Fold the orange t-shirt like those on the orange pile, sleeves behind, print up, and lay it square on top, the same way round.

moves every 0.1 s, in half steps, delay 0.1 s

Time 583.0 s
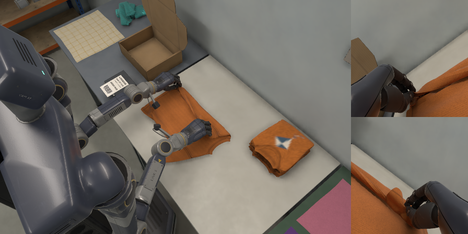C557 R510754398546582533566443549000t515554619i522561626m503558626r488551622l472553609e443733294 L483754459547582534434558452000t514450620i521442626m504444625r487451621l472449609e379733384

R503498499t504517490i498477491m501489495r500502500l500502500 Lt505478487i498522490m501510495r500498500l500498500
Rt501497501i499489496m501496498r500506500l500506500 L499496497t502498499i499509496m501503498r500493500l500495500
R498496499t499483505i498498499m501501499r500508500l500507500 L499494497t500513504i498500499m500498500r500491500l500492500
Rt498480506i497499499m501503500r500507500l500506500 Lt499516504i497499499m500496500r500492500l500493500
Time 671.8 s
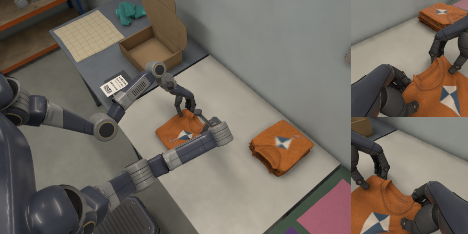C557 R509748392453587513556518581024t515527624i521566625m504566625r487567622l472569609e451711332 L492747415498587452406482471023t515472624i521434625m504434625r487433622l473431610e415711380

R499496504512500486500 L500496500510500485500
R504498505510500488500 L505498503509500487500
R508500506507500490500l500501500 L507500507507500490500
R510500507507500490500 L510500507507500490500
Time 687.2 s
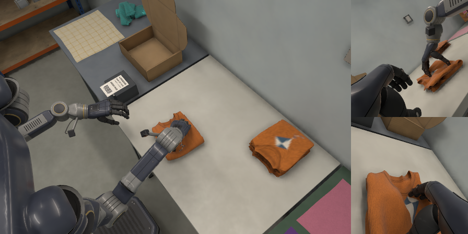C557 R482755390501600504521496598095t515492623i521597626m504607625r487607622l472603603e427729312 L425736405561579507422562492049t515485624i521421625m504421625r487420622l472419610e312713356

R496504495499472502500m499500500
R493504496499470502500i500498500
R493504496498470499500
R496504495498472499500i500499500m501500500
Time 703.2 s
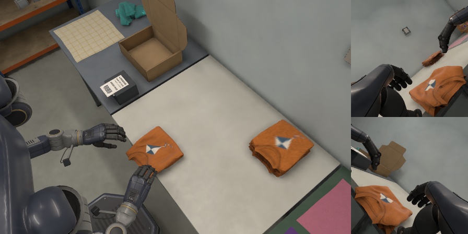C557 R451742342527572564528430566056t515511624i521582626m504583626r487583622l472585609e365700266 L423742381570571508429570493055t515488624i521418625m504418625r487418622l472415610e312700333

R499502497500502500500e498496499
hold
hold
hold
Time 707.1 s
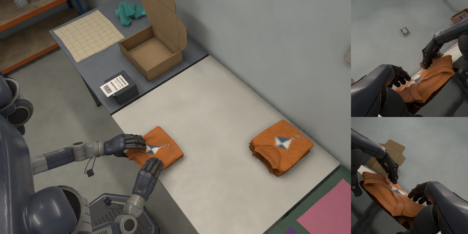C557 R456759358531565570526424559076t515501624i521592626m504592626r487593622l472594607e376715271 L440758379576564508436576493076t515499624i521408625m504407625r487407622l472406607e328715335

R504494508 L508496503
R502496504
L502498501
R500500500
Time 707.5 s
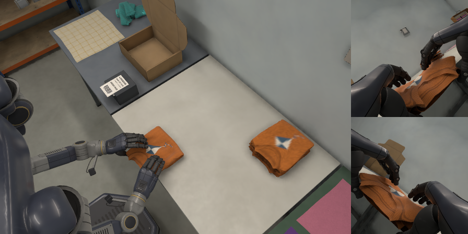C557 R456758359531565570526424559076t515501624i521592626m504592626r487593622l472594607e377715271 L442758379576564508436576493076t515499624i521408625m504407625r487407622l472406607e328716336

hold
hold
Rt500502500m500499500r500499500l500499501 Lt500498500i500502500m500501500l500501500
R499500497t500504501i500499500r500498500 L498500499t500496500i500503500r500507500l500506502
Rt501512501i500495501m500497500r500495500l500496501 L496502499t500489501i500506501m500503500
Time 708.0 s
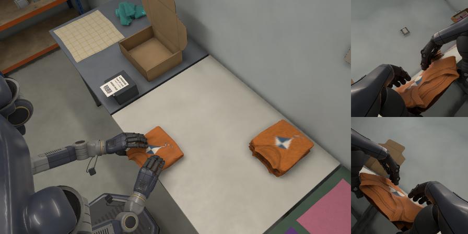C557 R457758359531565570526424559074t515503624i521592626m504592626r487592622l472593608e377715271 L442757379576564508436576493073t515497624i521409625m504408625r487408622l472408608e328716336

R498500496t500503500i500496500m500496500r500496500 L496502499t500497500i500503500m500501500
Rt500501500m500495500r500495500l500497500 Lt500488500i500507500m500504500r500504500l500503500
R498502496t500499499i500499499m500495500 L497502501t500500499i500502500r500501500l500501500
R498502496t500502500i500497500m500495500r500496500l499500499 L496502499t500499500i500504500m500505500r500503500l500502500
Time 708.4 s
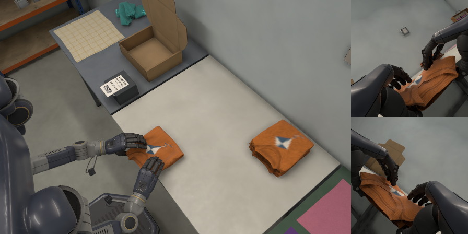C557 R456758358531565570526424559065t515507625i521588626m504587626r487586622l473585610e376715271 L441758379576564508436576493058t515487624i521416625m504412625r487415622l472413609e328716335

Ri500496500r500497500l499501499 L496500499t500502500m500505500
R499500497t500510499i500494500m500497499r500495500l499498499 L496500499t500498500i500504500m500505500r500504500l500504500
R498500496t501528496i500485499m500492499r500495500 Lm500505500
R498500496t504544487i500476496m500486497r500495500l500497498 L498502499t500491500i500505500m500502500r500505500l500505500
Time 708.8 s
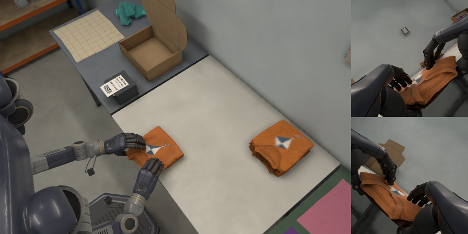C557 R456759358531565570526424559046t515519624i521580625m504581625r487581622l473581610e376715271 L440758379576564508436576493055t515488624i521419625m504418625r487418622l472417609e328715335

R498500496t504540485i500476495m500484497r500492500l500494499 L496502499t501477496i500512498m500505499r500505500l500505500
R501498498t502529488i500484496m500488498r500491500l499494500 Lt500496500i500505500m500505500
R506498502t498510496i500496499m500496500r500495500l500495500 L497500501
R506500502t496491504i500503501m500503502l500498500 L499502502t500498500i500501500m500501500r500505500l500505500
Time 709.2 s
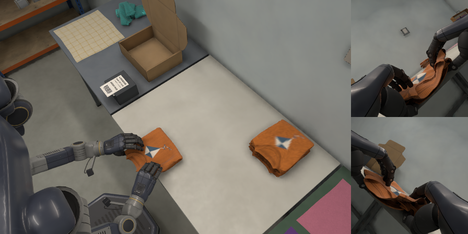C557 R455759356531565570526424559007t520543618i521564623m504567623r487572622l472575610e375714271 L439758379576564508436577493039t515478624i521426625m504423625r487423622l472421609e328715335

Rt495479506i500508502m500506502r500501500l500501500 L499502502t501480495i500510498m500503499
R506502499t494479506i500506502m500503502r500499500l500499500 L497502501t503468490i500516496m500507498
R502502497t496483503 Lt504467486i499519495m501510498r500503500l500503500
R498502496t499497501i500498500m500497500r500496500l500497500 L499500502t502479492i499512497r500504500l500504500
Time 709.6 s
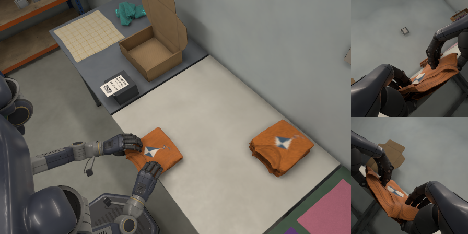C557 R455759356531565570526424559034t515522624i521571625m504571625r487572622l472574609e375714271 L438759379576565508436576493011t518458619i521436623m504429623r487428622l472426609e328714334

R498502496t501509499m500499500r500495500l500495500 L501500503t500489496i500509498m500504500r500505500l500505500
Rt502523495i500492498m500497499 L499502504t499494499i500509499r500505500l500505500
R501498498t503534488i499485496m500493497r500497500 Lt500493498i500511498m500503500r500505500l500504500
R499498497t504537482i499480493m500489496r500497500l500497500 L499502502t500491497i499512497m500504499
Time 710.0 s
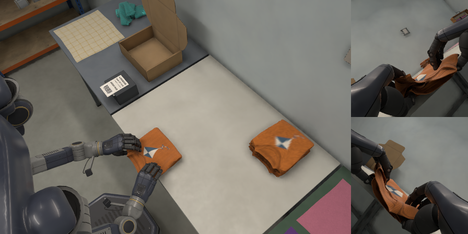C557 R455759356531565570526424559011t517540621i521564624m504568624r487567622l472569609e375714271 L438758379576564508436577493007t518456619i521435625m504432624r487433622l472432609e328714334

R499496497t503526487i499484495r500497500l500497500 L497500501t500489496i499514496m500505499r500504500l500503500
Rt502517492i500487496m500493498r500496500l500496500 Lt500487495i499515496m500505499
R499500497t502517492i500485496m500492499r500496500l500497500 L497500501t501486494m500505499r500503499
R499498497t502519490i500483495m500491498r500496500l500497500 L497498501t501485493i500517495m500505499r500503499l501502500
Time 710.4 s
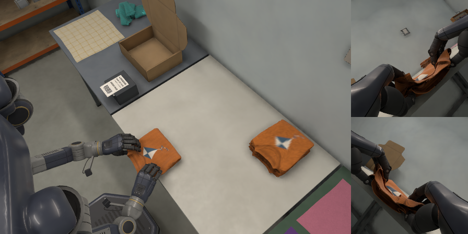C557 R455758355531564570526424559004t517546619i521564624m504565624r487564622l472565609e374713271 L438758379576564508436577493005t517455620i520435625m504434624r487436622l472435609e327714334

R499496497t502521489i499482494m501491497r500496499l500497500 L497498501t501483492i500518494m500506498r500503499
Rt503523487i499480493m501490496r500496499l501497500 L497498501t501482491i500519494m500507498r500503500l500502500
R498498496t503524487 L496498499t501481490i499519493l500502500
Rt503525486i499479492m500490496 L496498499t501480490i499520493m501507498r500503500
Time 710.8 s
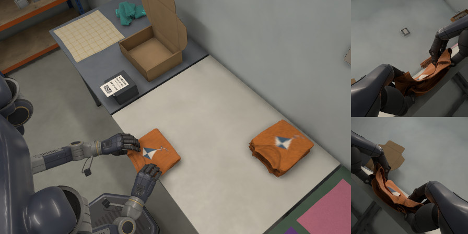C557 R454758355531565570526424559003t517546620i521563625m504563624r487562622l473562609e374713270 L437757379576564508436577493004t518455620i522436625m504436624r487438622l472438609e327713333

R499496497t503526485i499478492m500489497r500497500l500499500 L497498498t502479488i498521492m501507497
R499496497t503527484i499477491m500488496l500499500 L498498499t502478488i498522492m501508497l500501500
Rt503528483i498476491r500496499l500498500 L497496501t502477487i498523492r501503499
R499498497t503530481i497476490m500487495 Lt502476487m500509497
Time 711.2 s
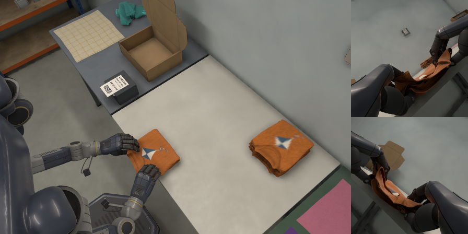C557 R454757354531565570526424559002t518546620i522563625m504563625r487561622l473560609e373712270 L436757378576564508436577493003t517454620i520435626m504436624r487439622l472439609e326713333

Rt503531480i498475489 Lt503475486i500525491l500501500
Ri500474489r501497500l500499500 L498500499t503473484i500526490m500510496r500503499
Lt503472483l500502500
Rt503532480m502487494r501496499l500499500 Li499527489m500511496
